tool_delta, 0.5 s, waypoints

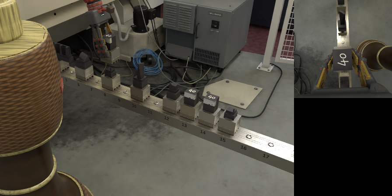R -159 596 1288, 26 95 -17, -55 0 -83, 55. Base. Camera 1378, 0 55 84, 100 0 0

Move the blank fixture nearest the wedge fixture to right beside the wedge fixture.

R404500526500499500488 B500500500
